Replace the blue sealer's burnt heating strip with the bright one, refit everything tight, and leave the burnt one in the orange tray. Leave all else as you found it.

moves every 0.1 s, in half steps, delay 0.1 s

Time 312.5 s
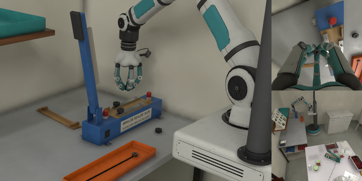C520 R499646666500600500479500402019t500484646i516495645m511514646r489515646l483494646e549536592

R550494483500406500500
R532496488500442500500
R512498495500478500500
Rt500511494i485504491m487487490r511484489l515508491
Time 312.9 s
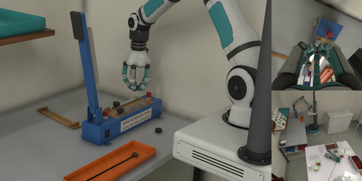C520 R507645663500600500532500405019t500484646i516495645m511514646r490515646l483494646e554531589

Rt500509495i487503493m489489492r509487491l512507493
R501500499
R501508499
R500518500l513507492
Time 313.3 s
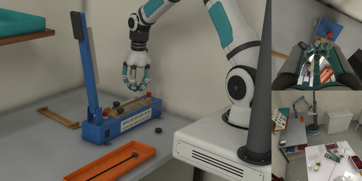C520 R507646663500600500533500406019t500484646i516495646m511514646r489515646l483495646e554531589

R500524503
R500524503
R503518500
R501514499
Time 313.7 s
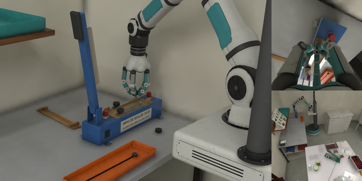C520 R507651664500600500533500406019t500484646i516495646m511514646r489515646l483495646e553533591

R501510499m488489491
R501510499
R501506499
Rt500511494i485504491m487488490r510485490l515508491
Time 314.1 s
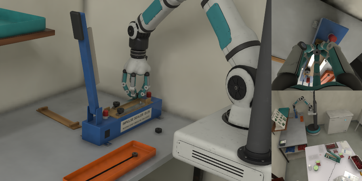C520 R507653664500600500533500406019t500483646i517495646m511514646r490515646l483495646e552534592

Rt500512494i483504491m485486489r511483489l517509490
Rt500514492i481505488m484485487r512482487l519509488
R501504499500506500500t500513493i482505490m485486488r512483488l518509489
R501502499500542500500t500512494i484504491m486487489r511484489l516509490
R501502499500582500500t500511494i485504492m486488490r510485490l515508491
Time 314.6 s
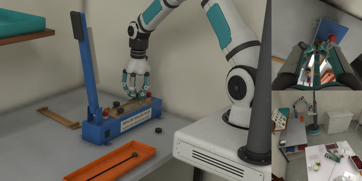C520 R507653664500600500528500404019t500484646i516495646m511514646r490515646l483495646e552534592

R501502499500602500500t500510494i486503492l514508491
R500502497500608500500t500510495m487489491r509485491l514507492
R500502497500608500500
R500502497499606501500t500510495i487504493r509486491
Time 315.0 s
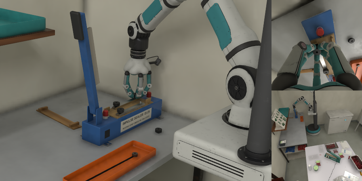C520 R507653664500600500456500410019t500483646i517495646m511514646r490515646l483495646e552534592

R499502499499606501500l513507492
R500502500500608500500
R499502499500608500500
R499500499500608500500
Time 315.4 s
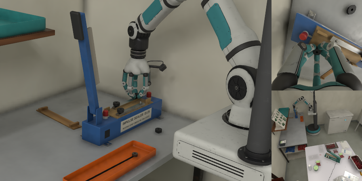C520 R507653664500600500406500467019t500483646i517495646m511514646r490515646l483495646e552534592

R500500500499608501500
R500500500499606501500
R500500500500606500500
R500500500500606500500
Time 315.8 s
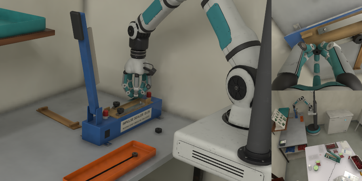C520 R507653663500600500410500543019t500483646i517495646m511514646r490515646l483495646e552534592

R500500500501608501500
R500500500501608501500
R500500500500606500500
R500498500499606501500t500510495m487490492r508487492
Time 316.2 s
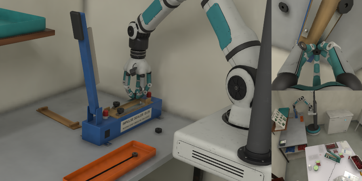C520 R507653663500600500466500594019t500483646i517495646m511514646r490515646l483495646e552534592

R500498500500608503500
R500498500501608501500
R500498500500606500500
R501498501500606500500
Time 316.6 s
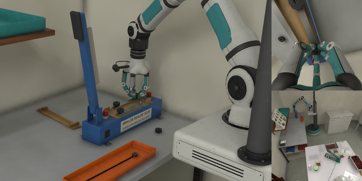C520 R507653663500600500542500591019t500483646i516495646m511515646r489515646l483494646e552533592

R503498500500606500500
R503498500500606500500
R501498499500606500500
R501498499501606501500
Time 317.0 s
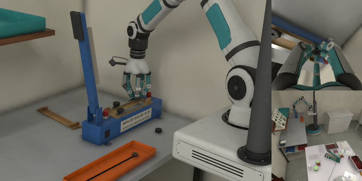C520 R507653664500600500594500534019t500483646i516495646m511515646r489515646l483494646e552534592

R501496499501604501500
R503496497500604500500t500505498i493501497m493494496r505492496l508504496
R503496497499606501500t500501500i499500500m499499500r500499500l501500500
R503496497500596500500t500499500i500500499m500501500r500501500l499500500
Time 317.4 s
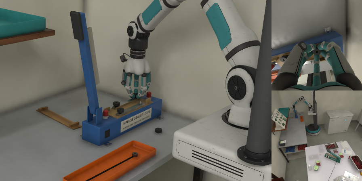C520 R507653664500600500591500459020t500483647i517495646m511515647r489515647l483494646e552534592

R501498499500558500500i500500499r499501499
R500498497500520500500t500500499i500500499m500501499r499501499l499500499
Rt500499499i501500499m500501499
R501498499500500500500t500496499i504499499m501504499r497503500l496499499
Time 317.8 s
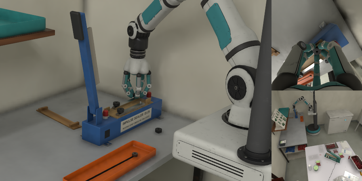C520 R507653664500600500571500429024t500481647i519494646m513516647r488516646l481494646e552534592

R501498499500498500500t500492499i507498499m503506499r497505500l494498500
R501498499500464500500t500494500i507498501m503505500
R501498499500422500500i503499501m502502501l497499501
R503498500500400500500r499501501
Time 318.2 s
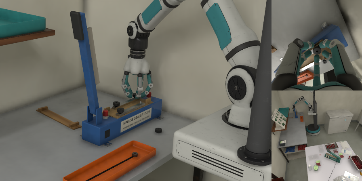C520 R507653663500600500582500443035t500474646i525492646m515521646r485521646l476492646e552533592

R503498500500396500500
R503498500500396500500
R501498499500394500500
R501498499500394500500
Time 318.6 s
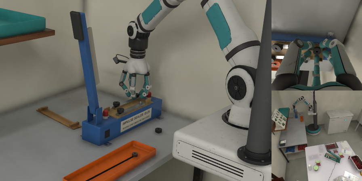C520 R507653663500600500599500516036t500474646i525492646m516521647r485521647l475492647e552533592

R500498500500394500500
R501498501499394501500
R503500500499396501500
R501500499500396500500
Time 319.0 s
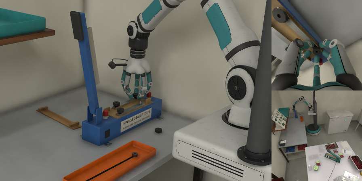C520 R507653664500600500558500581036t500474646i525492646m516521647r485521647l475492647e552534592

R501498499500394500500
R501498499500394500500
R503498500500394500500
R501498499500394500500
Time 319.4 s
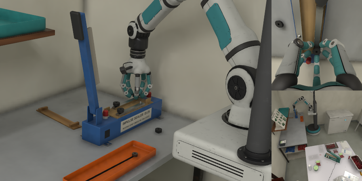C520 R507653663500600500484500599036t500474646i525492646m516521647r485521647l475492647e552534592

R501498499500394500500
R501498499500396500500
R501498499500396500500
R501498499500394500500
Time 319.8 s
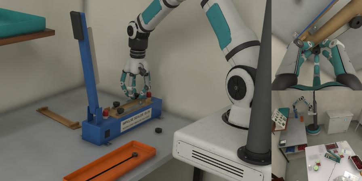C520 R507653663500600500419500559036t500474646i525492646m516521647r485521647l475492647e552534592

R503498500500394500500
R503498500500394500500
R501498499500394500500
R501498499500394500500m499499500r501499500l501500500
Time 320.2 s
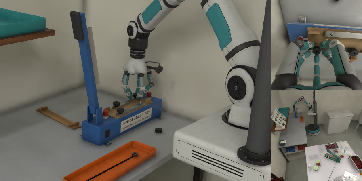C520 R507653663501600500401500485036t500474646i525492646m516521647r485521647l475492647e552534592

R501498499500396500500t500504500i497501500m497496500r503496500l504501500
R501498499500396500500t500507500i493502500m495493500r503495500l508502500
R500498500500394500500t500510500i490503500m496495500r503495500l505502500
R501498501501394501500t500505500i496501500m496495499r504495499l505502499
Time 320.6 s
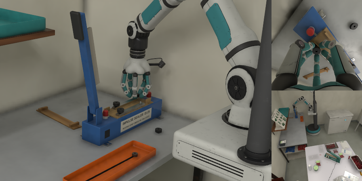C520 R507653663501600500440500420027t500479646i521493646m513517647r487518647l480493647e552534592

R503500500501420501500t500500499m498498499r503497499
R501500499500498500500t500503497i494501496m496494496r504495497l506502497
R501498499500570500500t500507496i489502494m494490494r506492495l511503495
R501498499500602500500t500508496i489503494m493491494r506492494l511503494
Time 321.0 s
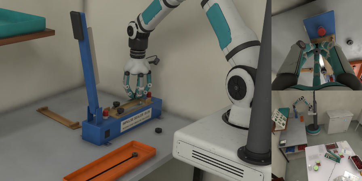C520 R507653663501600500465500406021t500481646i519494646m511514646r489515646l482495646e552534592

R501498499500606500500t500508496i488504493m492491494r506491494l512503494
R501498499500606500500t500509496i487505493m491490493r506491494l513502493
R501496499500606500500i486505493m491489493r507490494l514502493
R501496499499606501500
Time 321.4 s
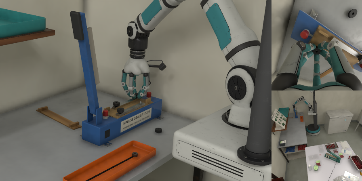C520 R507653663501600500409501458019t500482646i518494646m511513646r490514646l483495646e552534592

R501498499500606503500t500510495
R501498499500606500500l514502492
R501496499500604500500
R501498499500604500500
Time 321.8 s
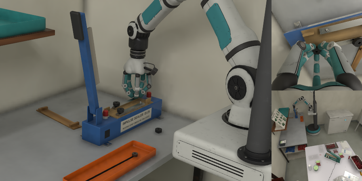C520 R507653664500600500406500534019t500482646i518494646m510513646r489514646l483495646e552534592

R501498499500606500500
R501496499500606500500
R501496499500606500500
R500498497501606501500i486503492l515501492
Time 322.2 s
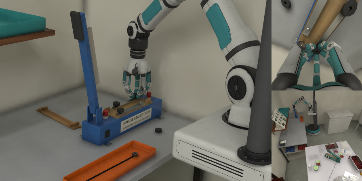C520 R507653664500600500457500590019t500482646i518494646m510513646r489514646l483495646e552534592

R500496497501606501500
R500496497500606500500
R500496497499606501500
R500496497499606501500
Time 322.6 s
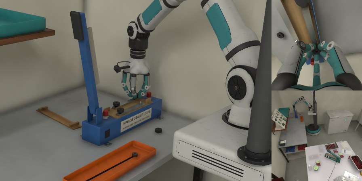C520 R507653664500600500533500594019t500482646i517494646m510514646r489514646l483495646e552534592

R500496497501606501500
R500496497500606500500
R500496497500606500500
R500496497500606500500
